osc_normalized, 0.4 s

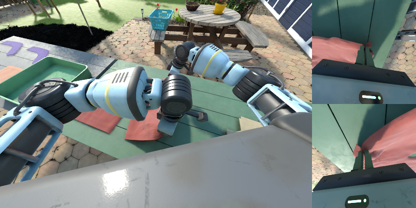R 643 -202 883, 14 23 -96, -85 52 0, 6. L 309 -98 945, 0 -2 -100, -79 62 -1, 4. Base. Head -12 55. Camera 167 -15 1338, 56 -12 -82, -21 -98 0

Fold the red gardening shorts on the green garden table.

[0.042, 0.054, 0.111, -0.064, 0.040, 0.001, 0.87, 0.085, 0.134, 0.224, -0.061, 0.031, 0.000, 1.00, 0.000, 0.000, 0.000, 0.000, 0.000]
